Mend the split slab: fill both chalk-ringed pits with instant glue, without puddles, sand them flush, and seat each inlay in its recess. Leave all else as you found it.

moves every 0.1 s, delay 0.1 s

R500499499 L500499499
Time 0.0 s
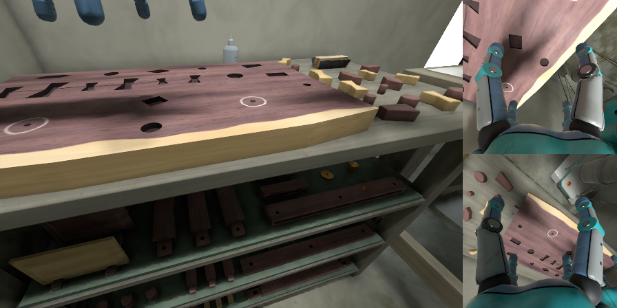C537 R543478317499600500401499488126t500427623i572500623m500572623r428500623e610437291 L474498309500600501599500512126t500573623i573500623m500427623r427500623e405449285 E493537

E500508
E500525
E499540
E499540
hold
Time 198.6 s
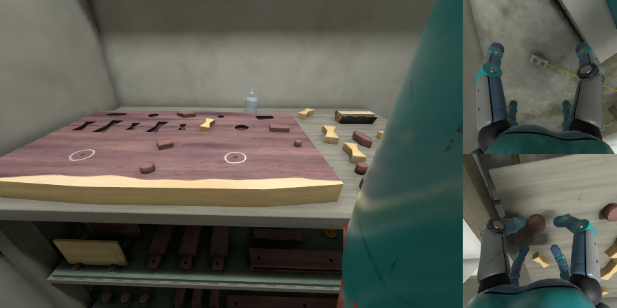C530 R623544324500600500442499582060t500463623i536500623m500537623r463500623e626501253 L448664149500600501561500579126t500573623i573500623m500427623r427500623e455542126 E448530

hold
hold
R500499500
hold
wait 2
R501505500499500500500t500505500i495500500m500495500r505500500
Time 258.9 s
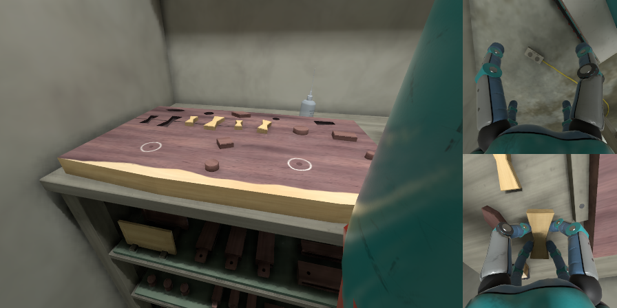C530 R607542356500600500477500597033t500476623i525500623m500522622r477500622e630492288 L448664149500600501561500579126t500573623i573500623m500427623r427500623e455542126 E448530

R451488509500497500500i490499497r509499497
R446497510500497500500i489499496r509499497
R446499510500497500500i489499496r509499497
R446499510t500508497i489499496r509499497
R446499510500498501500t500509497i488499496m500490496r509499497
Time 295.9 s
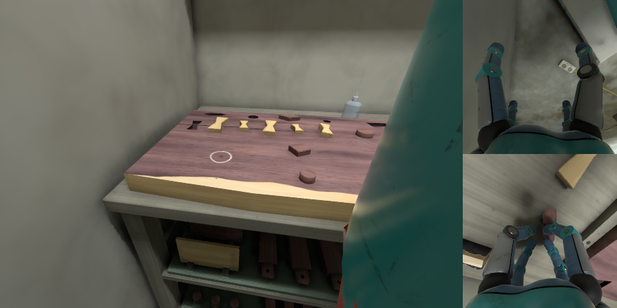C530 R651549356500600500410500544020t500483624i517500623m500517624r483500623e629495287 L449664148500600500561500579126t500573623i573500623m500427623r427500623e455542126 E448530

R500503500
R500504500
R500503500
Rm500501500
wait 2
R503502500
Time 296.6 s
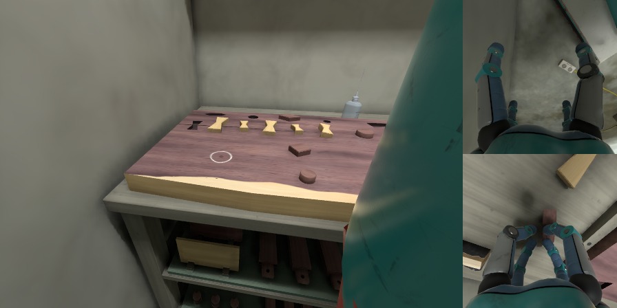C530 R651550356500600500410500544019t500483624i517500623m500516623r483500623e629496288 L449664148500600501561500579126t500573623i573500623m500427623r427500623e456542126 E448530

R505502501
R507502502m500501501
R507502502500500500500
R507502502i501500501
R507502502
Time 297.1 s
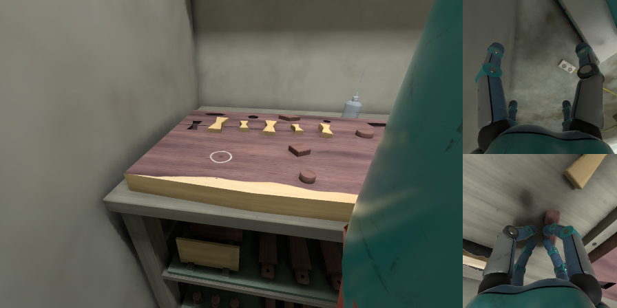C530 R654550357500600500410500543019t500483624i516500622m500516622r483500623e629495289 L449664149500600501561500579126t500573623i573500623m500427623r427500623e455542126 E448530

R506501502m500503501
R506500502i502500501
R507498503i501500500m500502501
R507498503m500499500
R508497503m500499500
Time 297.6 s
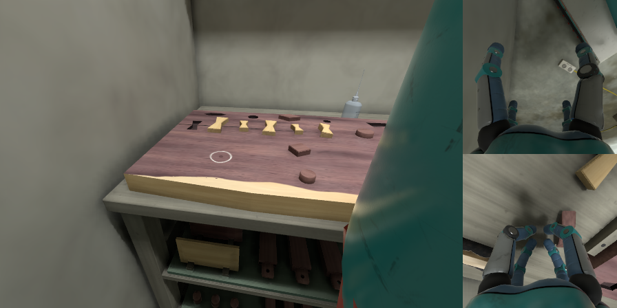C530 R658550358500600500410500543021t500483624i517500623m500518624r483500623e628494292 L449664148500600501561500579126t500573623i573500623m500427623r427500623e455542126 E448530

R508496503
hold
hold
R500499500
hold
Rt500496500i503500500m500503500r496500500
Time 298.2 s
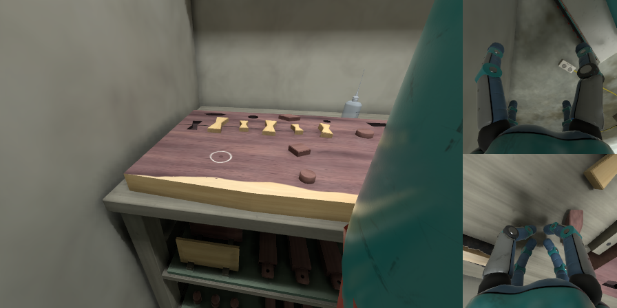C530 R660550359500600500410500543020t500483624i517500623m500517623r483500623e628493295 L449664148500600500561500579126t500573623i573500623m500427623r427500623e455542126 E448530

R495495498t500488500i512500500m500512500r488500500
R488492496t500480500i520500500m500520500r480500500
R484494494
R483498493
R489499496
R496499499
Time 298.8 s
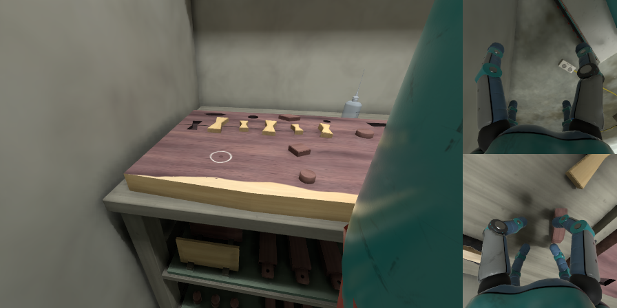C530 R654548357500600500410500543058t500464624i536500623m500535624r465500623e629494289 L449664148500600500561500579126t500573623i573500623m500427623r427500623e455542126 E448530

R499499500
hold
hold
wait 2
R499499500t500510500i491500500m500491500r509500500
R498500499t500513500i488500500m500487500r512500500
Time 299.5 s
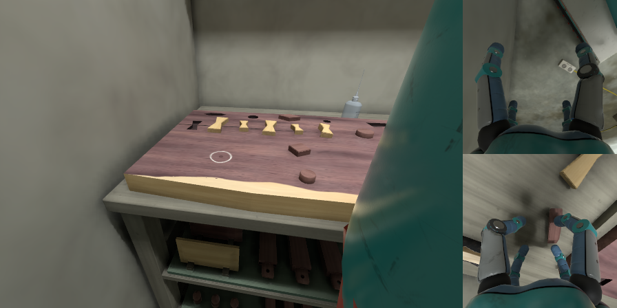C530 R653548357500600500410500543061t500463624i538500623m500537624r463500623e629494288 L449664148500600500561500579126t500573623i573500623m500427623r427500623e455542126 E448530

R498500499t500513500i488500500m500487500r512500500
R499500499t500513500i487500500m500487500r513500500
R498500499t500507500i489500500m500494500r511500500
Rt500506499i494500499m500494499r506500499
R498499499i498500499m500497499r502500499
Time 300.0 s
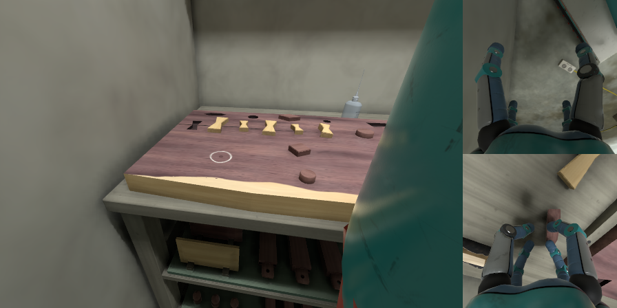C530 R652548356500600500410500543028t500481624i522500624m500522624r478500624e629495288 L449664148500600500561500579126t500573623i573500623m500427623r427500623e455542126 E448530

R497499499t500506498i494500497m500492497r506500497
R497500499t500501500i498500500m500497500r502500500
R498500499t500502499i497500499m500496499r503500499
R498500500t500505498i493500497m500493497r507500497
R498499499t500499501i500500501m500501501r499500501
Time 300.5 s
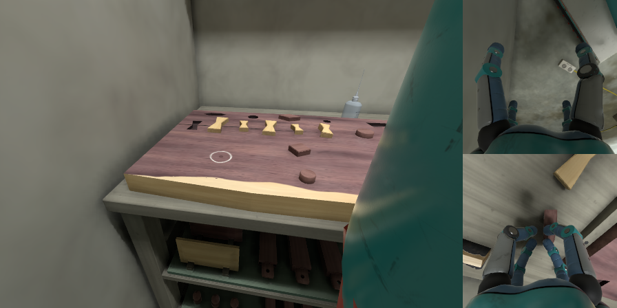C530 R651549356500600500410500543018t500485623i517500622m500516622r484500622e629495287 L449664148500600500561500579126t500573623i573500623m500427623r427500623e455542126 E448530

Rt500497501
R500499500m500504502
Rr498500501
hold
R500502500
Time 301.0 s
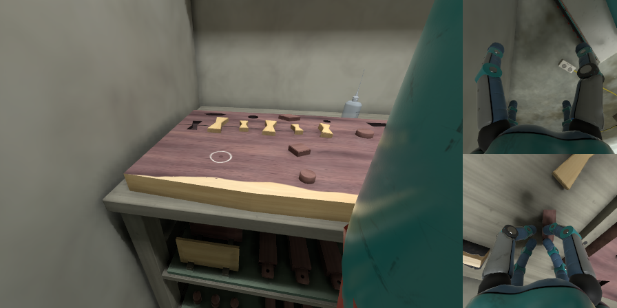C530 R650549355500600500410500543020t500483623i516500623m500517623r483500623e629495286 L449664148500600500561500579126t500573623i573500623m500427623r427500623e455542126 E448530

R500504500
R500504500
R500502500
R501502500
R502502500
R504502501i501500501m500501501
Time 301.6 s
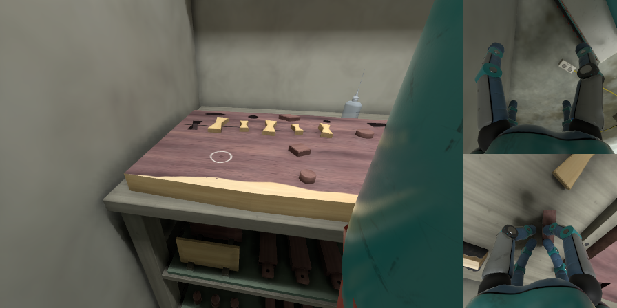C530 R650550356500600500410500543020t500483623i516500623m500516623r483500623e629496287 L449664148500600501561500579126t500573623i573500623m500427623r427500623e456542126 E448530

R506502502
R507503502
R506503502i502500501
R505503501
R504503501m500503502
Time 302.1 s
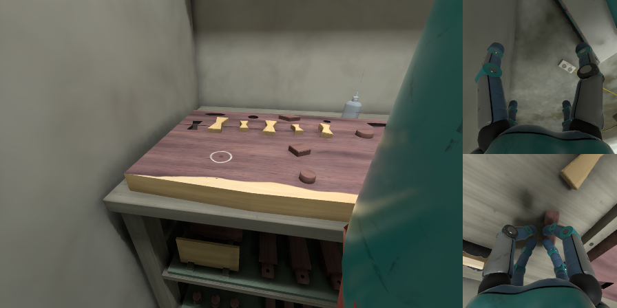C530 R653550356500600500410500543019t500483623i515500623m500515622r483500623e629495289 L449664149500600501561500579126t500573623i573500623m500427623r427500623e455542126 E448530

hold
R501502500i504500501
Ri502500500
Ri501500500m500503501
hold
